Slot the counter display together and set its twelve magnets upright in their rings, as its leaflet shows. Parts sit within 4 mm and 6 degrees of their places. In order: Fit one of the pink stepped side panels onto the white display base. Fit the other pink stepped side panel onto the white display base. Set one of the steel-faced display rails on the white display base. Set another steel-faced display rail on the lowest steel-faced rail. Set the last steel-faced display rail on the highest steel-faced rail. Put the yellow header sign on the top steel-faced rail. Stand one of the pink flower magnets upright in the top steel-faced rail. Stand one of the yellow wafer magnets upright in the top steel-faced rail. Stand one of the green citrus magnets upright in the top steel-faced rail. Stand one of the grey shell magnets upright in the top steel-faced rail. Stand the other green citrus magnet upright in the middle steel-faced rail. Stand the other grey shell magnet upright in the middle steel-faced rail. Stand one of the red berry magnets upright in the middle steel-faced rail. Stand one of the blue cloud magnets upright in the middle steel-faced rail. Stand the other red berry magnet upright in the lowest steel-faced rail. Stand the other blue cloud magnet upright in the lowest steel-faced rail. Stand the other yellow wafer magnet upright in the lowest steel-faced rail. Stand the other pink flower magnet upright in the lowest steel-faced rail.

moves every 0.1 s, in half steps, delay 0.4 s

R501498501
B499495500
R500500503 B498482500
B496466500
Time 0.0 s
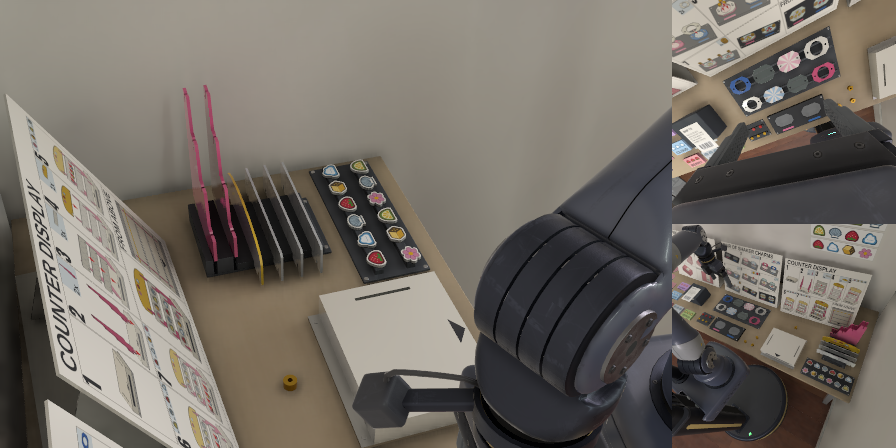C540 R529638323500600501481499598110e588550375

B495456500
B494454500
B495461500
B497475500
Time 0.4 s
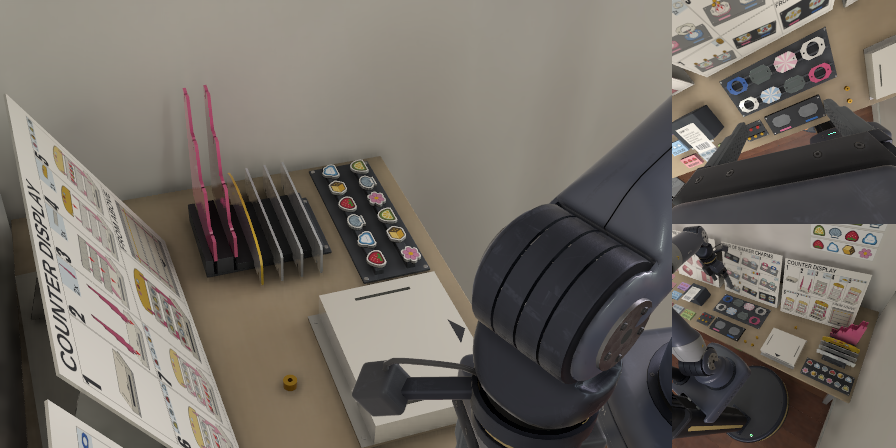C540 R529638328500600501481499598110e588550379

hold
hold
hold
hold
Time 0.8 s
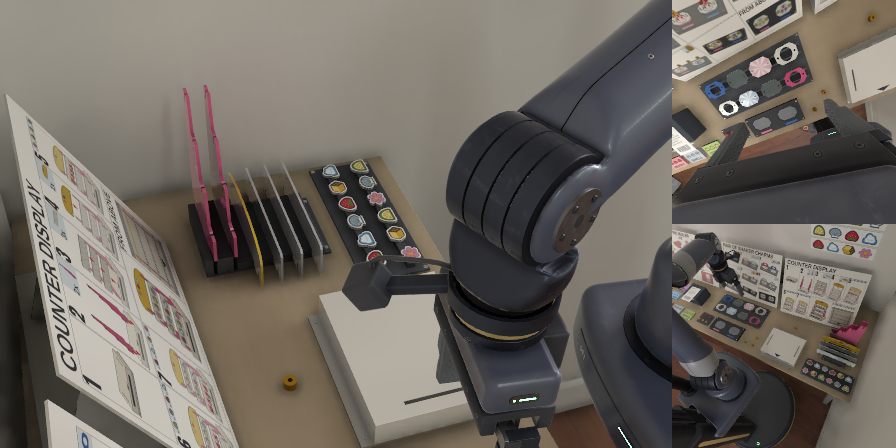C540 R528638347501600500481500598110e586550397

R500498503
hold
hold
R492500524500508500500
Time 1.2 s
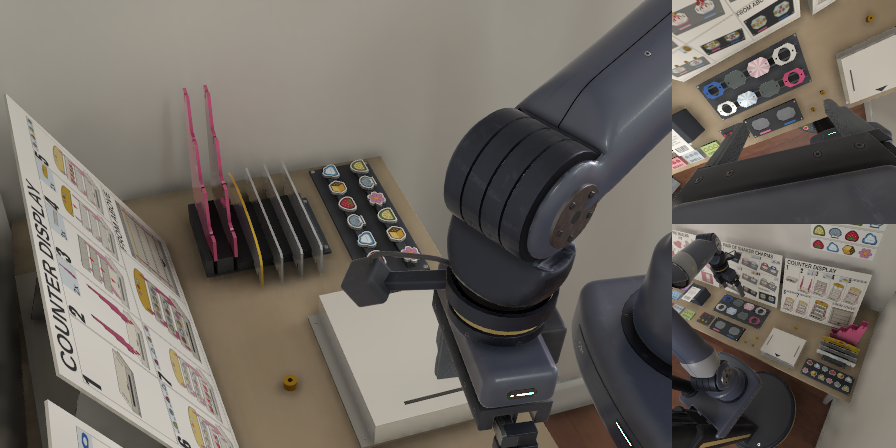C540 R528638347501600501481499598110e586550399

R481502550500516500500
R468504575500522500500
R461506590500528500500
R458506599500532500500
R459508600500532500460
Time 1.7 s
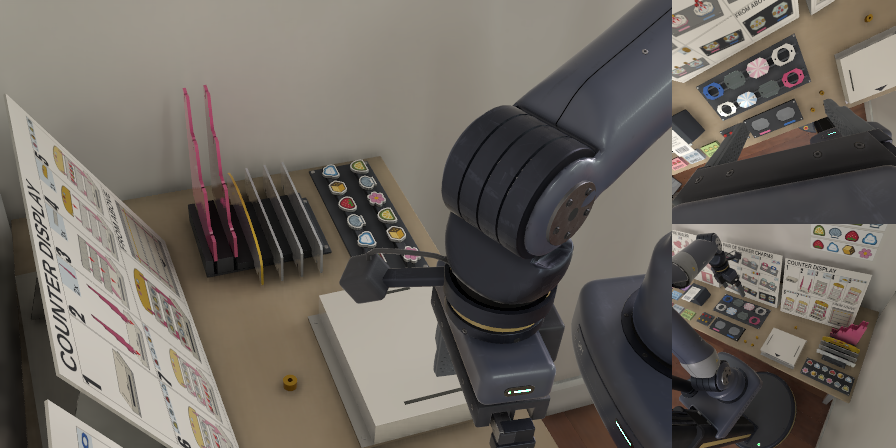C540 R527638349501600501483499599110e586550400

R459508600501532501460
R459506600501532501460
R457506602501532501460
R457506601501532501460
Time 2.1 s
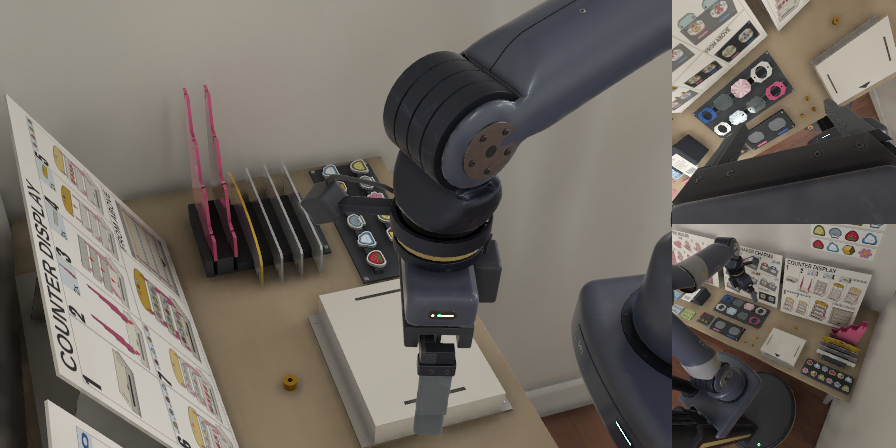C540 R519639367501600500503500600110e586549405

R456508603501532501460
R457508601501532499460
R457508601501534499460
R457508601501534501462
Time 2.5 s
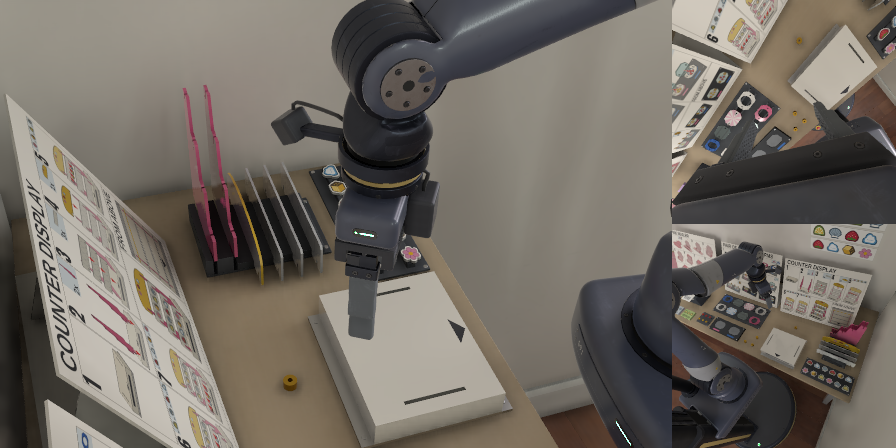C540 R510641388501600500527500596079e584549409

R457508601501532501500
R459506600501532501500
R458508599501532501500
R457508602501532501500
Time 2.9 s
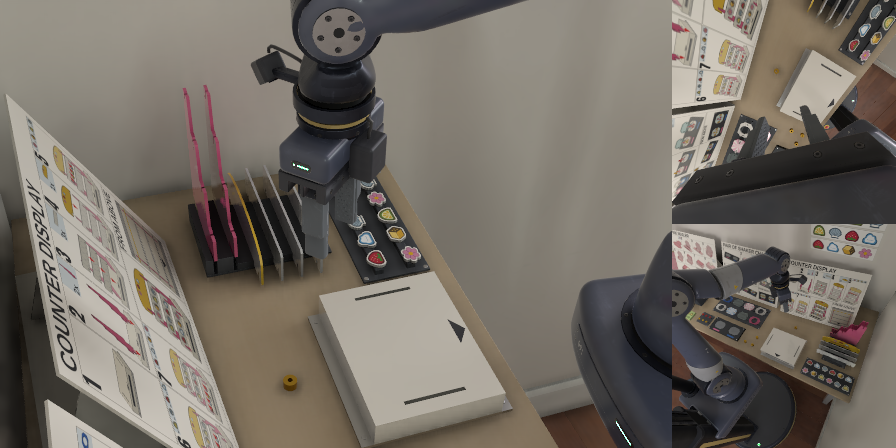C540 R501643410502600500550500587043e577551413

R459508600501532499500
R459506597501532499500
R459508597501532501500
R459508600501532501500
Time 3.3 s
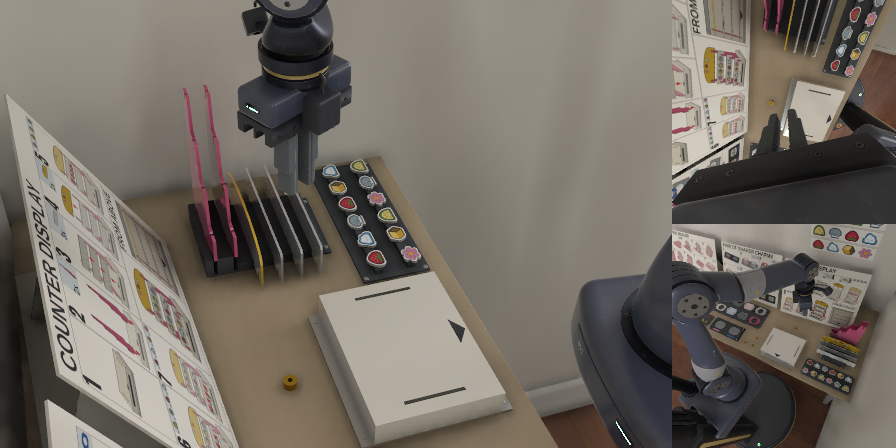C540 R492644431501600500569500572014e568554419

R456512597501532501500
R454516589501530501500
R452530563501522501500
R453542532500514500500
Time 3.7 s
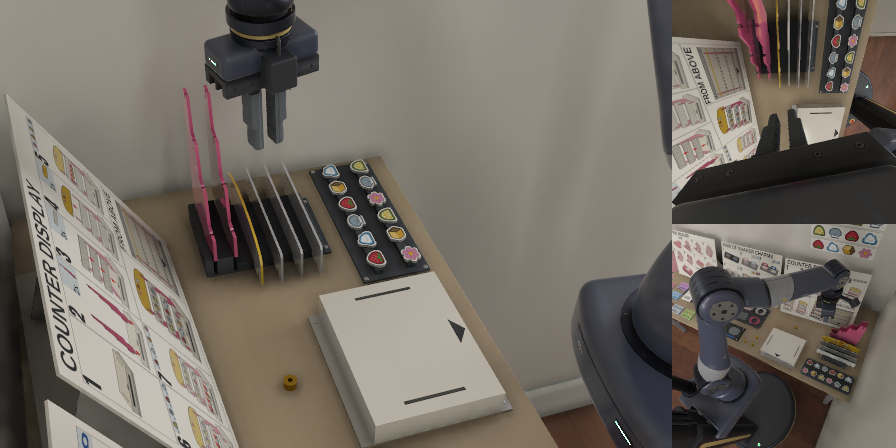C540 R483646452501600500585499553014e558560428

R463538507
R475528496
R489512494
R499502499501500501500
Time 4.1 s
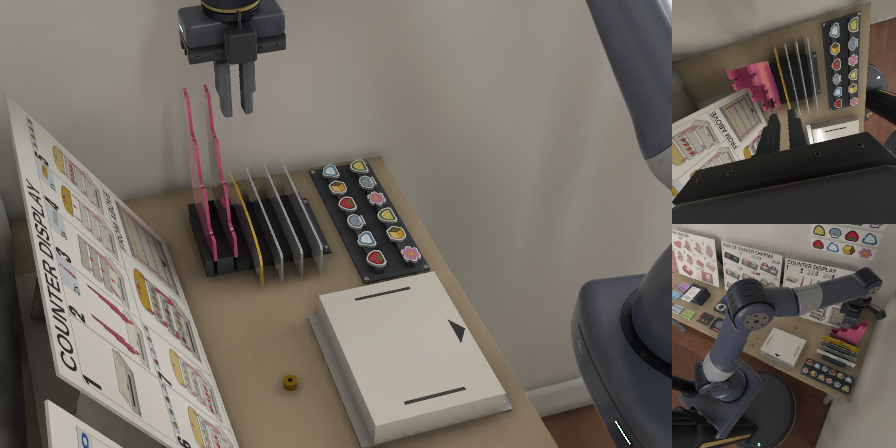C540 R473650471501600500594499534014e547571438

hold
hold
hold
hold
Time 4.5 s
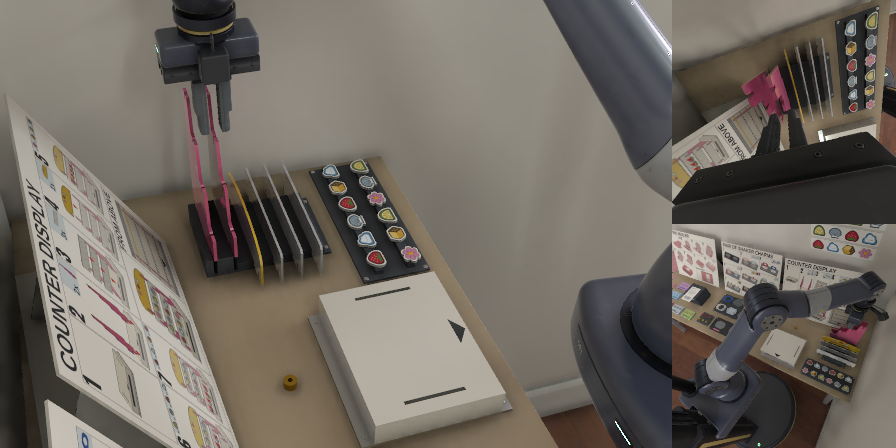C540 R466657472501600499595499532014e541577440

R504498499
hold
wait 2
R503512506
R502528511
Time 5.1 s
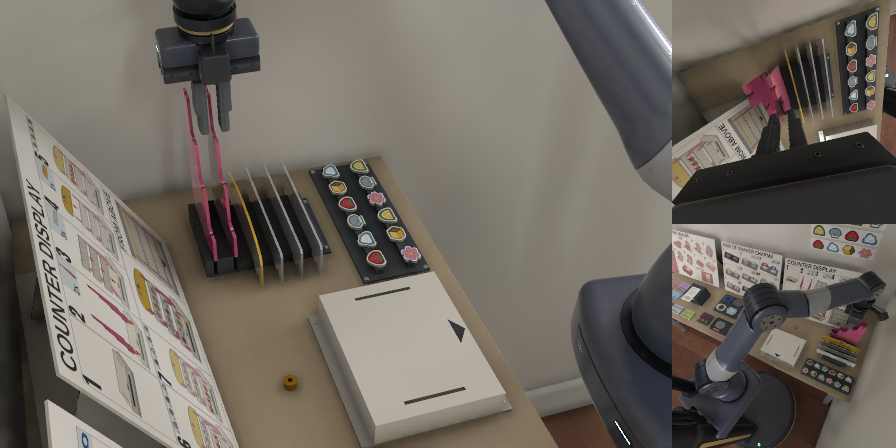C540 R467657472501600500595499531014e541576440

R502540511
R501540507501500501500
R503534503
R503524500
hold
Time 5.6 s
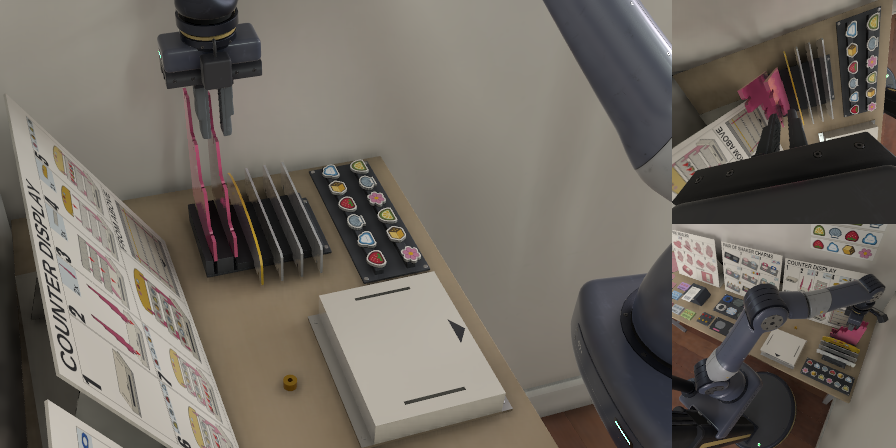C540 R467660473501600500595499531014e540577441

R501502499
R501498499500500500486
hold
hold
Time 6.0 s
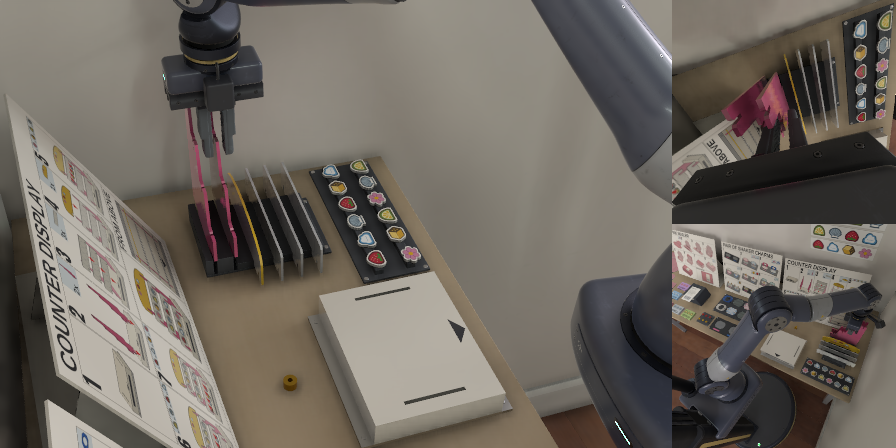C540 R467667474500600500595499531014e539579442

hold
hold
hold
R503474500
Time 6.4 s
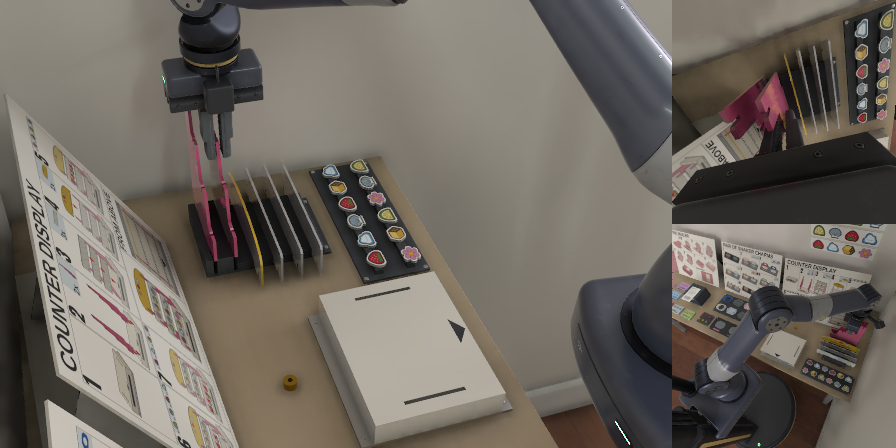C540 R467667474501600500595499531008e539580442

R503446500
R504414499500498500500
R507404490500494500500
R525424469500482500500
R543458447500470500500
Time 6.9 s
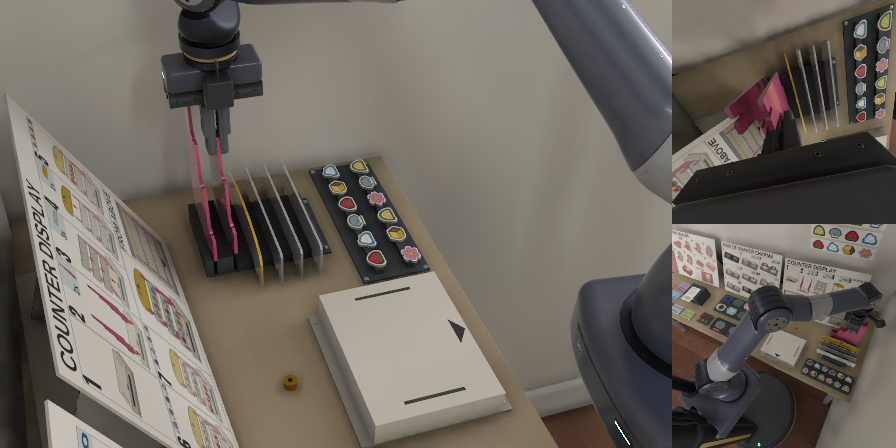C540 R467664474500600500595500531004e539579442

R552484436500464500500
R554496434500462500500
R554500434499460499500
R554500434499460499500
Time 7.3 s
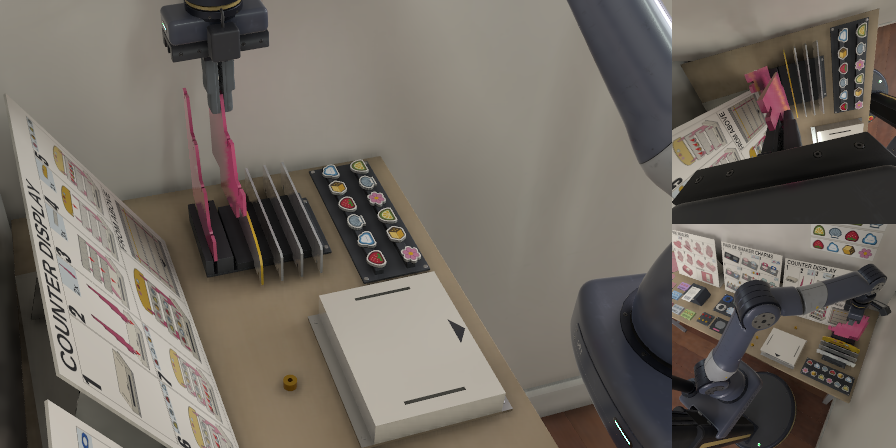C540 R470648469500600500592500540004e545572439

R554500434500462500500
R554500434500462500500
R554500434500462500500
R552500436499462499500
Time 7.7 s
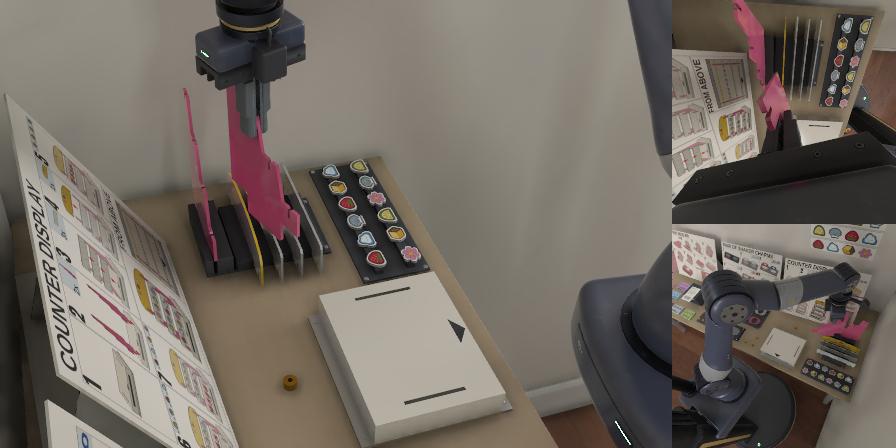C540 R482647455500600500576500565004e555562430

R552500436499462499500
R552502436500462500500
R554502437500462500500
R554500434499462499500
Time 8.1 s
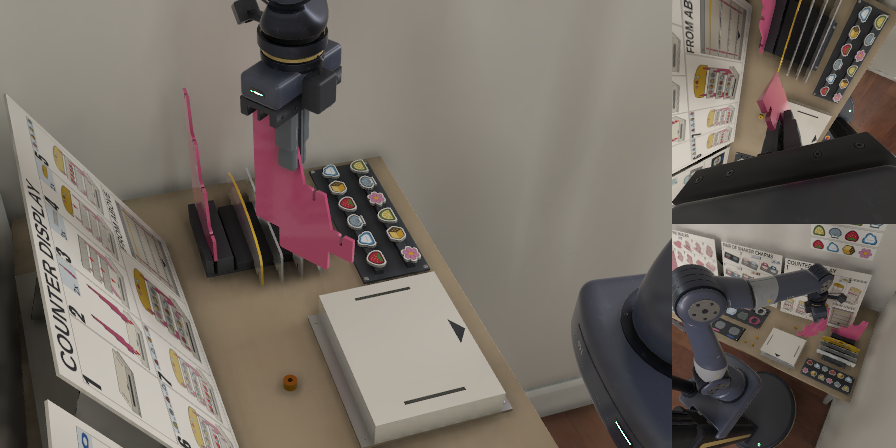C540 R493648441500600501554500584004e566555423

R554500434499460499500
R552502436500460500500
R552502436500462500500
R552500436499462499500
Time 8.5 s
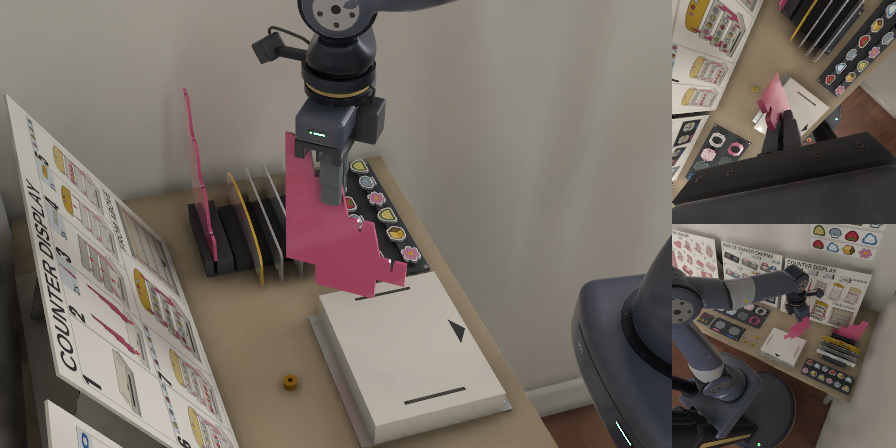C540 R504648427500600501528499596004e577551418

R552502436499462499500
R551504437499462499500
R545516445500468500500
R536528456500474500500
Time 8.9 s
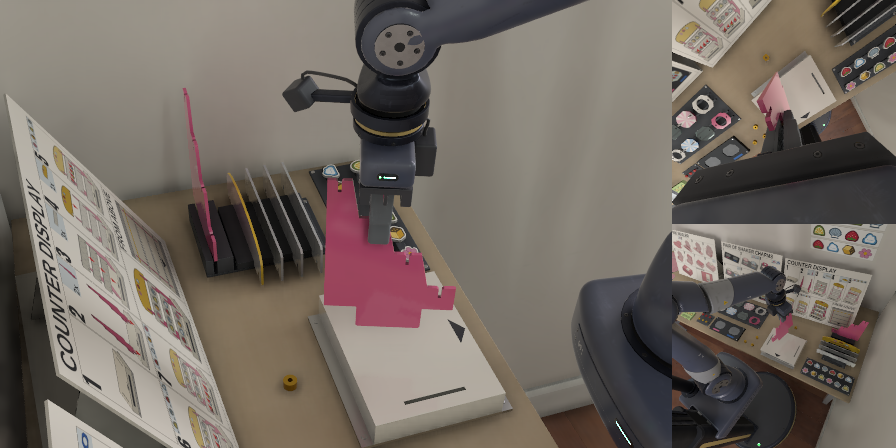C540 R516649413500600501498499600004e587548414

R521534475499484499500
R506530495
R500518500
hold
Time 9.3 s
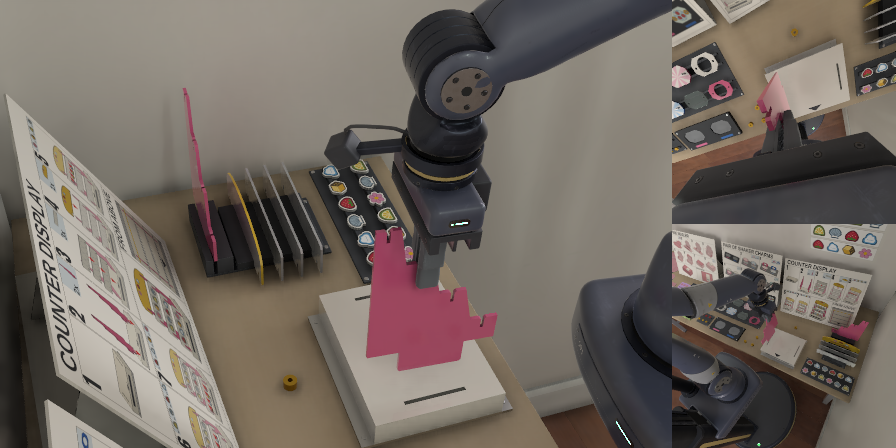C540 R526652400500600501473499596004e595547413

R501500501
hold
hold
hold
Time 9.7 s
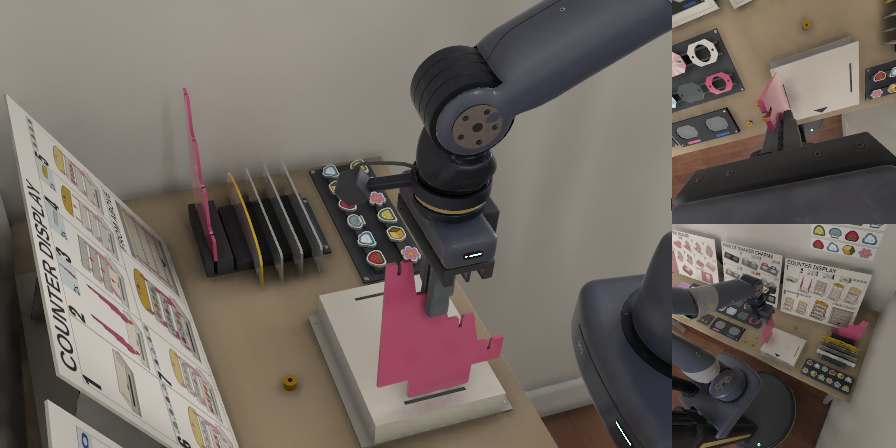C540 R527657398501600500468500595004e593548412

R499500501
hold
R499500501
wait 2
R500508503
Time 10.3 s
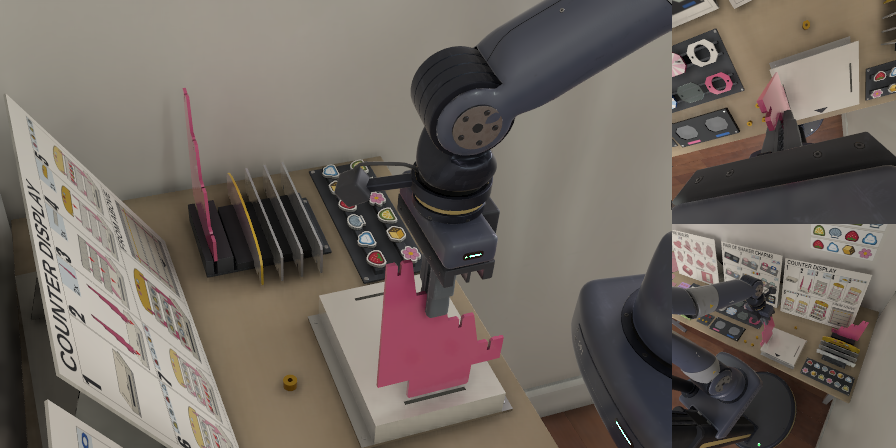C540 R527657398501600500468500595004e593548412

R500518503
R501522501
R501520501
R500522500
R500528500
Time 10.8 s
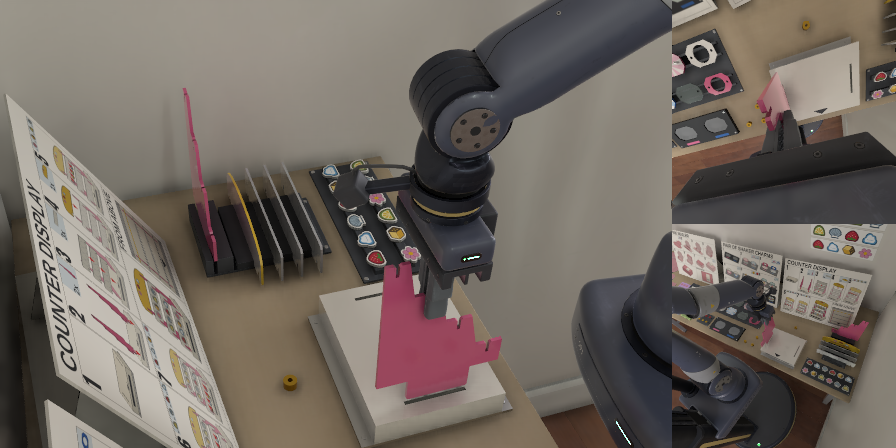C540 R527658398501600500468500595004e592548412

R500528500
R501522501
R501512501
hold
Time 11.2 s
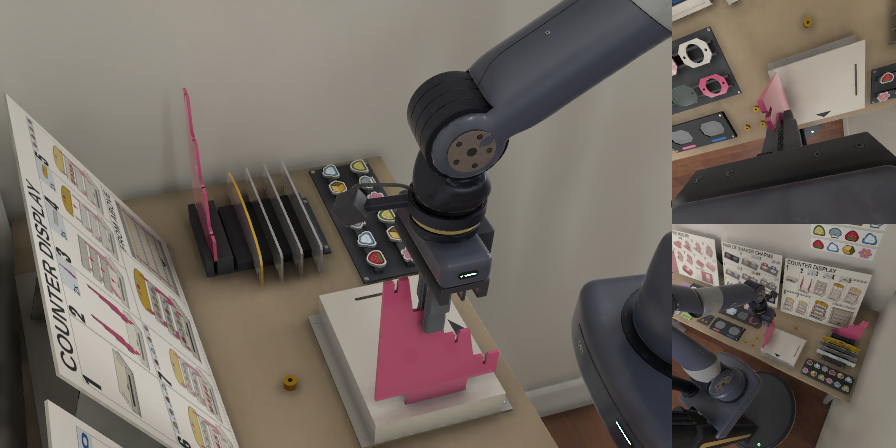C540 R527664398501600500468500595004e588548411

hold
R500502500500500500510
hold
hold
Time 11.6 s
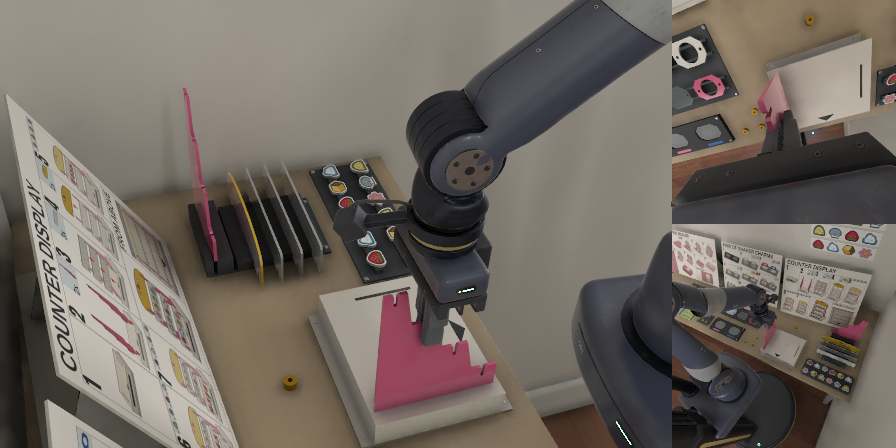C540 R527667398500600500468500595004e585549410

R500500503
hold
hold
hold
R504476502
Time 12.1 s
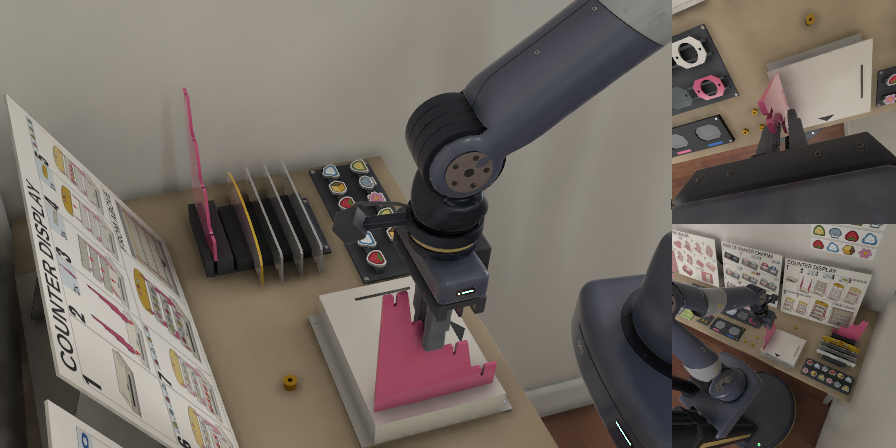C540 R527668398500600500468500595014e584549410

R510450505500502500500
R505430514500508500500
R493426525500514500500
R473452541500524500500
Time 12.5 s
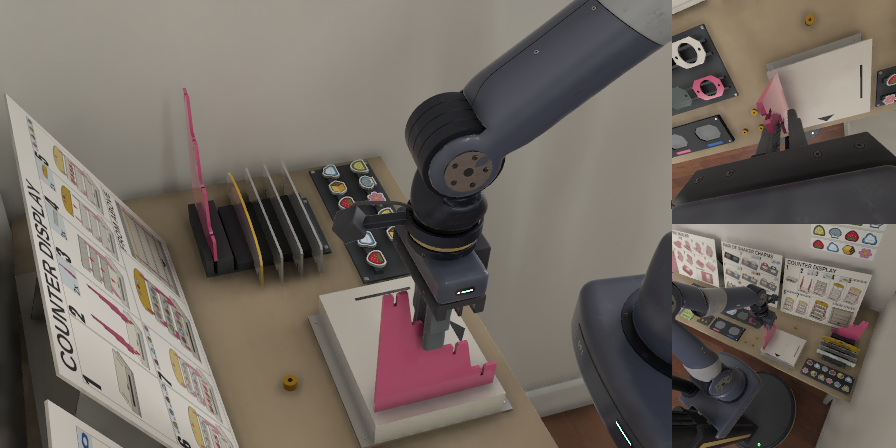C540 R527667398501600500468500595014e584549410

R455484552500534500500
R445502556501538499500
R445502556500538500500
R447502554500538500500
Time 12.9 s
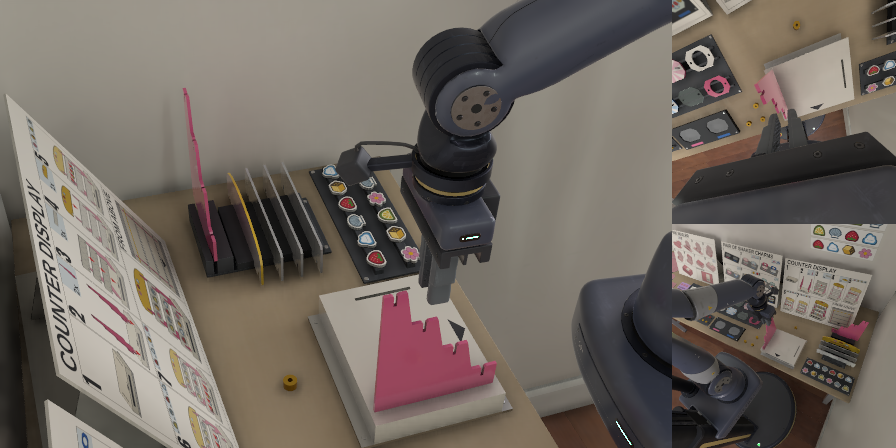C540 R527653402500600500475500597014e595547413

R447502554500538500500
R447502554501538501500
R447502554501538501500
R447500554501538501500
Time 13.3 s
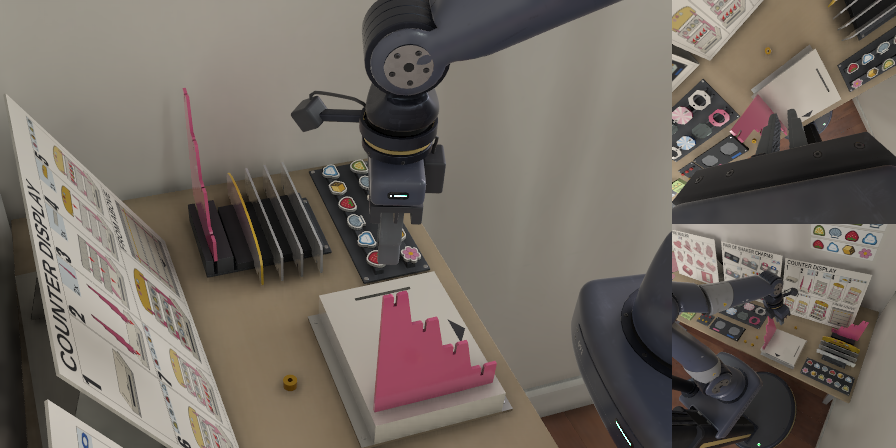C540 R515653414501600500504500600014e587548414

R447500554500538500500
R447502554500538500500
R447502554501538501500
R448502553501538501500
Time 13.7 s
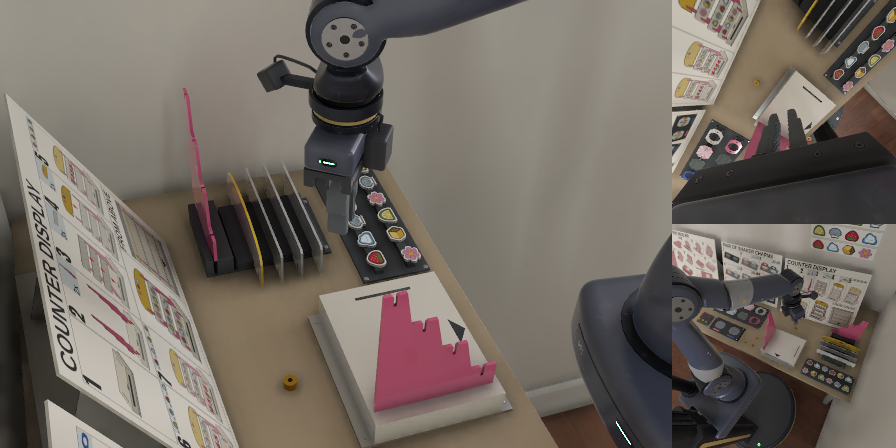C540 R504653425501600500532500595014e576551417

R450500554501538501500
R448500553500538500500
R447500554500538500500
R447502554501536501500
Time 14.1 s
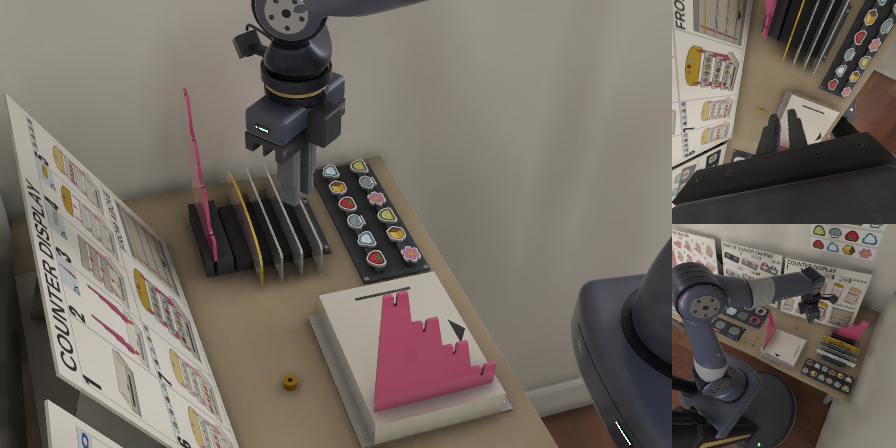C540 R492653437501600500558500581014e565555421

R447502554501536501500
R448502553501538501500
R447502554501538501500
R451506556500530500500
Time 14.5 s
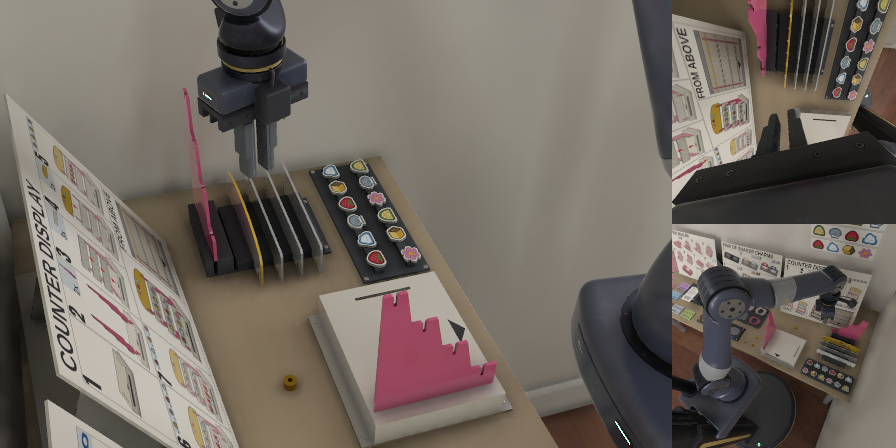C540 R480654449501600500579499562014e555562427

R454512556500520500500
R464514544501510501500
R479512530
R491504514
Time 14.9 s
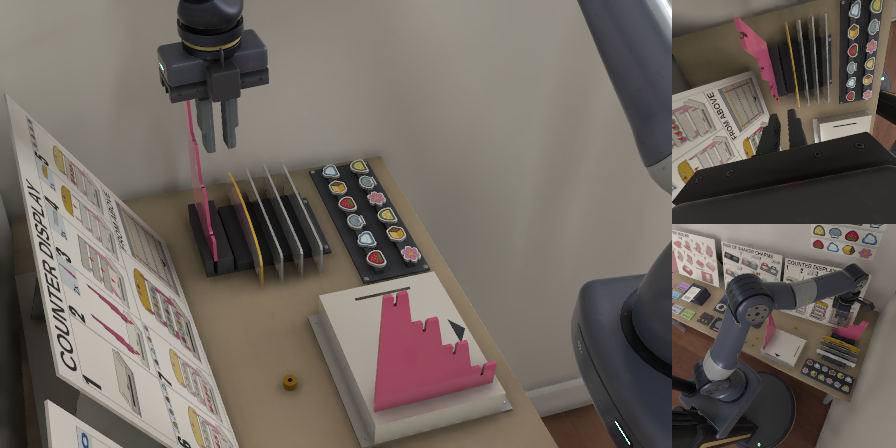C540 R468654461501600500593499538014e545570433

R498500504
hold
hold
hold
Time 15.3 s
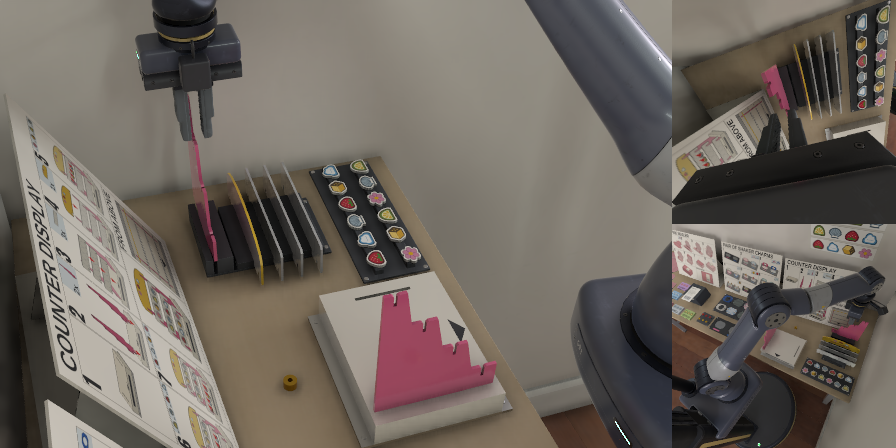C540 R461657469501600500595499531014e538580439

hold
R504498499
R504496499
hold
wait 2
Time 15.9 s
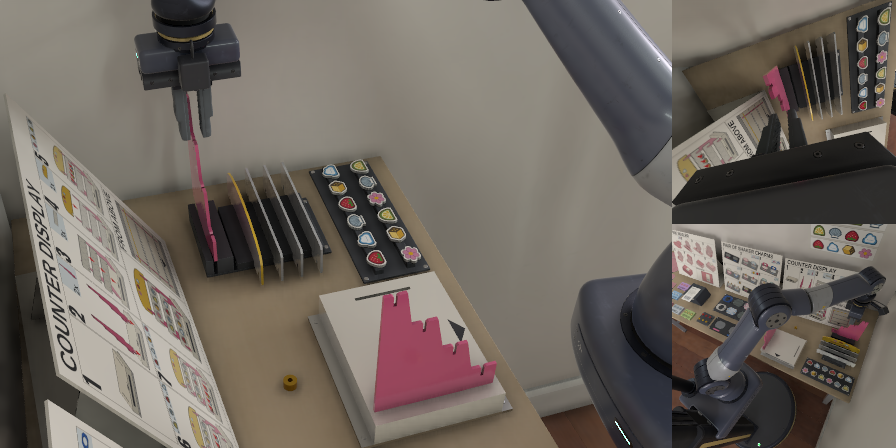C540 R461657469501600501595499532014e537580439

R500512506
R498528513
R497538514
R498538510
R501532504
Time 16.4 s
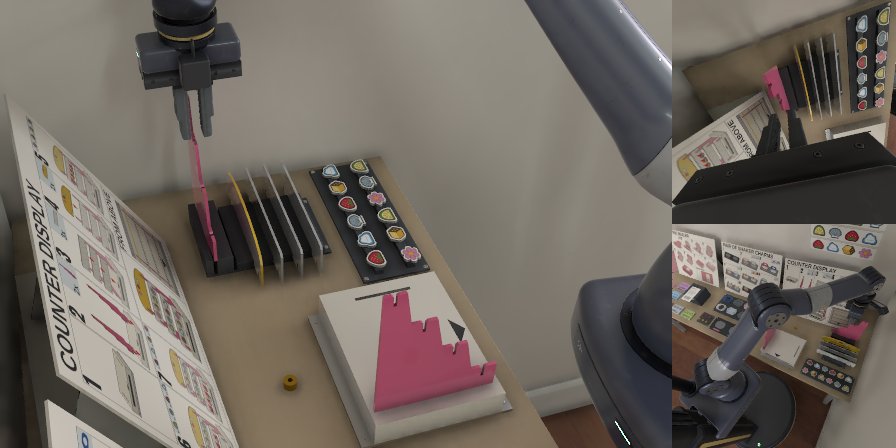C540 R461657469501600501595499532014e537580439

R501522501
R503510500
hold
hold
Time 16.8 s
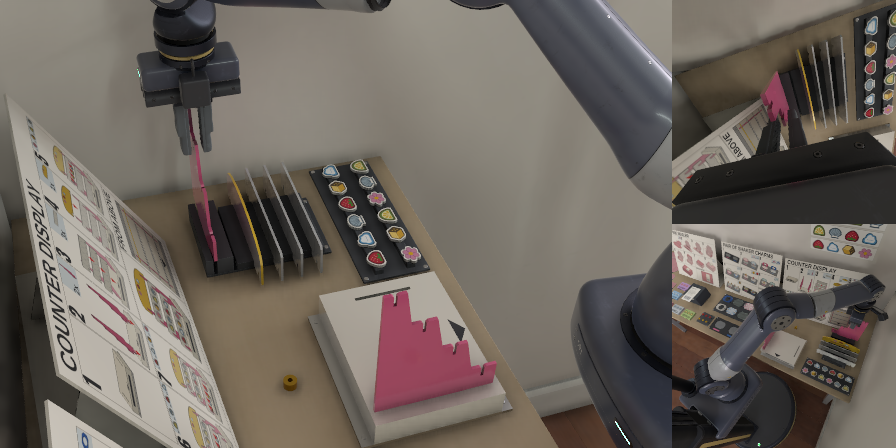C540 R460665472501600501595499532014e535583441

R501498499500500500486
hold
hold
hold
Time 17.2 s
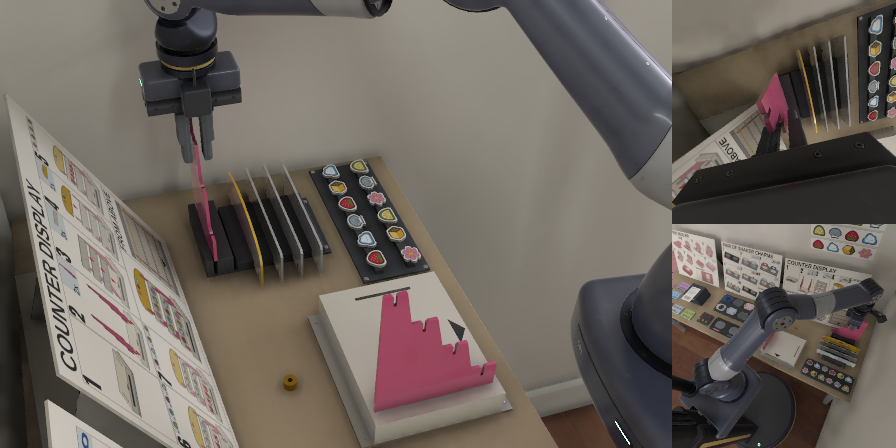C540 R461667472501600501595499532014e535584441

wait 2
R503474500
R503446500
R504414499
R509402495500496500500
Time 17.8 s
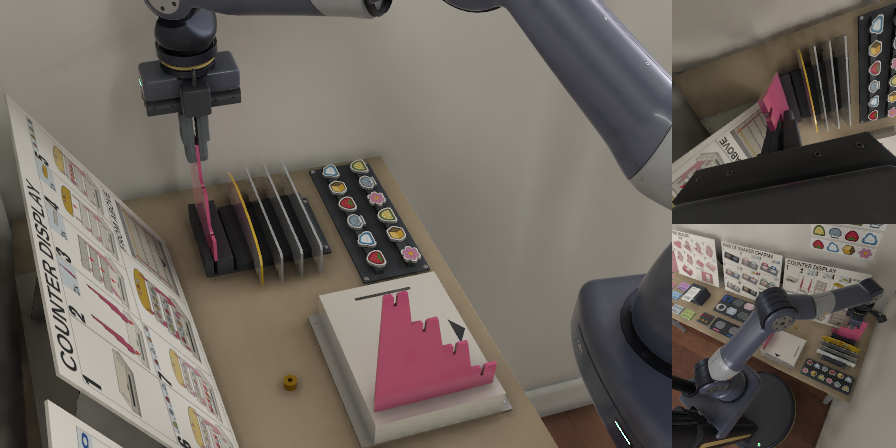C540 R460667472501600501595499532004e535584441

R523424484500482500500
R539458475500468500500
R548482470500462500500
R548494470500462500500
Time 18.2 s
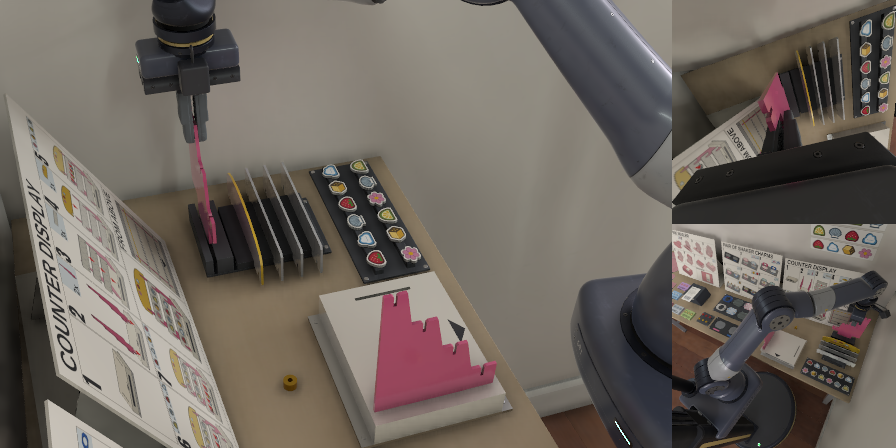C540 R461657472501600501595499532004e537581441

R548500470499462499500
R548502470499460499500
R548500470500462500500
R548500470500462500500
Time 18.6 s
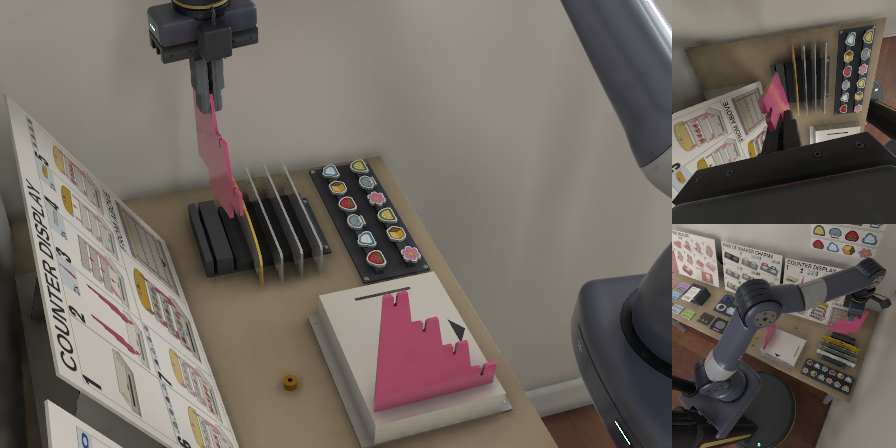C540 R467647467500600501587499550004e544572437

R549500468500462500500
R548500470500462500500
R548500470500462500500
R545500469499462499500
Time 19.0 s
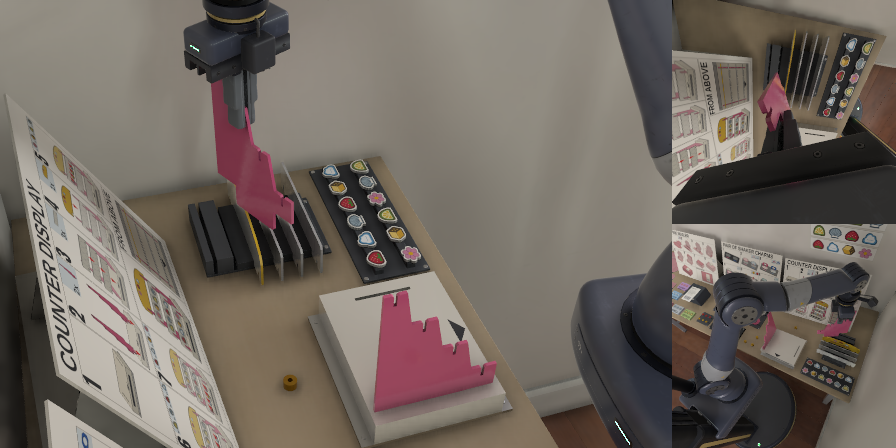C540 R477647461500600500569499573004e553564432

R547500468499460499500
R548502470500460500500
R548502470500462500500
R548500470500462500500
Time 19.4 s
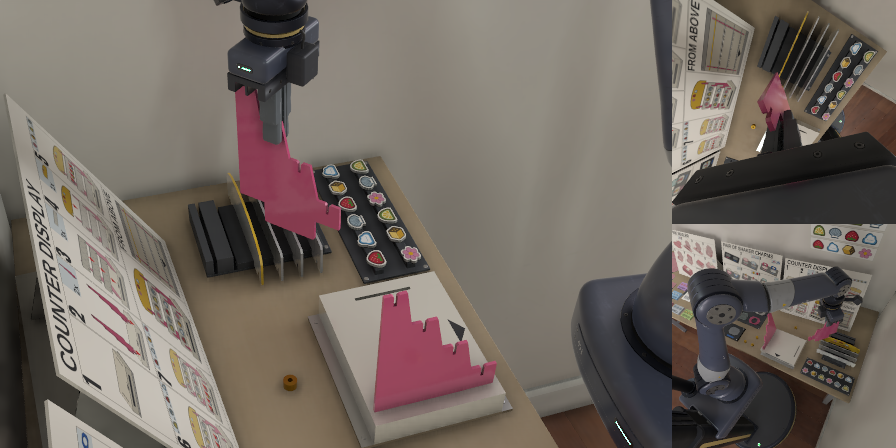C540 R488648454500600501545500589004e562558428

R548500470501462499500
R548500470501462499500
R547502471499462499500
R545504472499462499500
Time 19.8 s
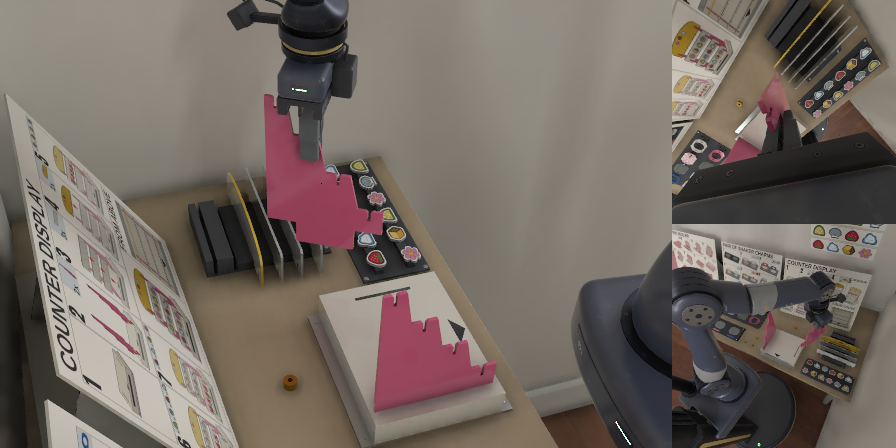C540 R498648447500600500517500599004e570554424

R541516473500466500500
R534528477500474500500
R519534488500486500500
R506530497
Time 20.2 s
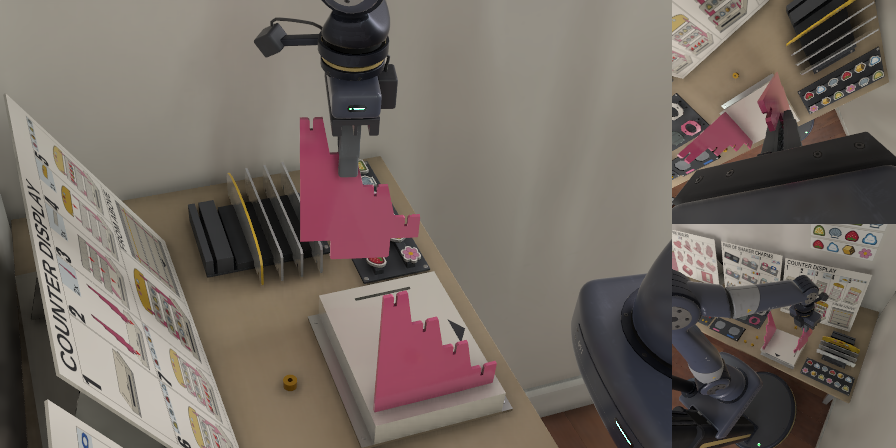C540 R508649440500600501488500599004e579551421

R500518500
hold
hold
hold
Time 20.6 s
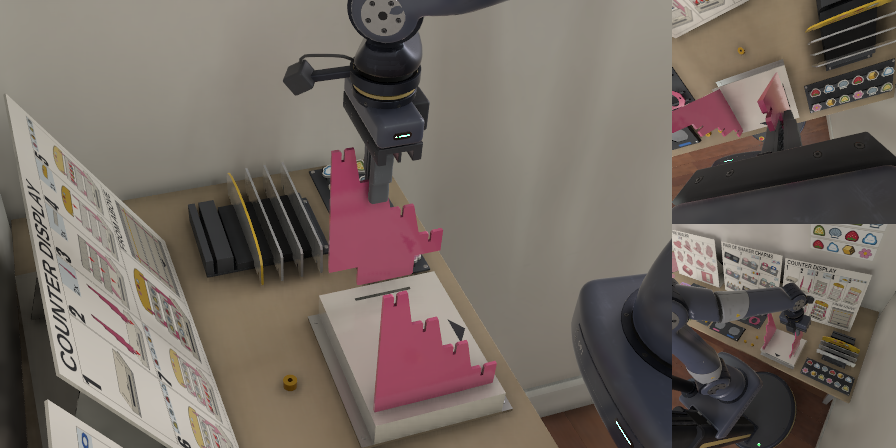C540 R515654436500600501469499595004e583549419

R501500501
hold
R500508500
R499518501499498499500
R500522500
R501520501
R501524501
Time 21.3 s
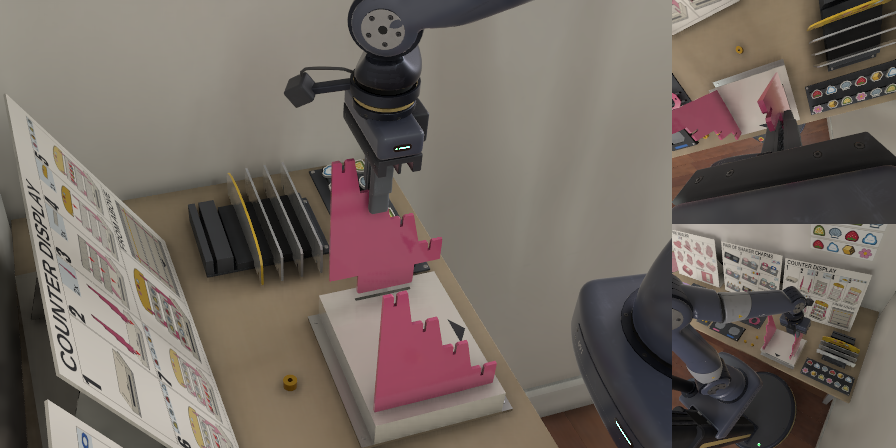C540 R515657436500600501469500595004e581550419

R501530501
R500526500
R501522499
hold
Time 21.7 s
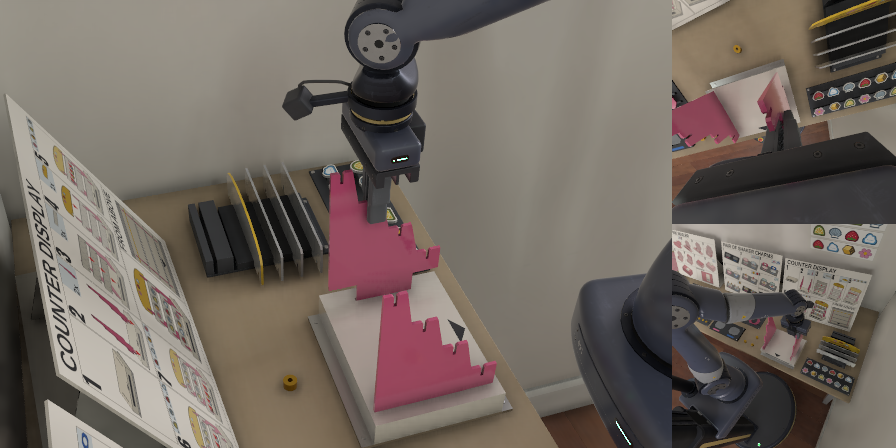C540 R515661436501600500468500595004e578551420

R503504500
hold
hold
R500502500500500500510
